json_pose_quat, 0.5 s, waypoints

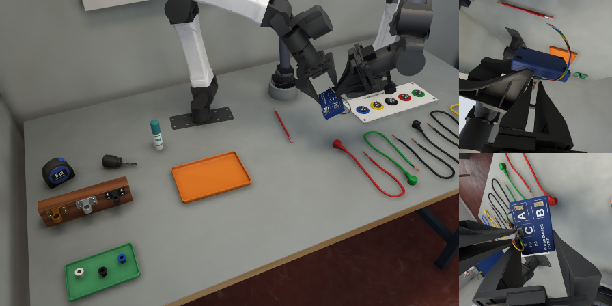R 266 16 161, 26 54 -80, -26 -76 -60, 54. L 289 31 189, -31 -81 -50, 95 -24 -20, 10. Camera 1023 -448 751, -71 17 -68, 26 97 -2
{"right": {"position": [0.266, 0.016, 0.161], "rotation": [0.305, -0.933, 0.169, -0.084], "gripper": 0.054}, "left": {"position": [0.289, 0.031, 0.189], "rotation": [0.233, 0.653, 0.569, -0.442], "gripper": 0.010}}

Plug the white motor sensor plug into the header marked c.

{"right": {"position": [0.258, 0.020, 0.159], "rotation": [0.312, -0.932, 0.174, -0.058], "gripper": 0.044}, "left": {"position": [0.282, 0.032, 0.182], "rotation": [0.219, 0.640, 0.578, -0.456], "gripper": 0.007}}
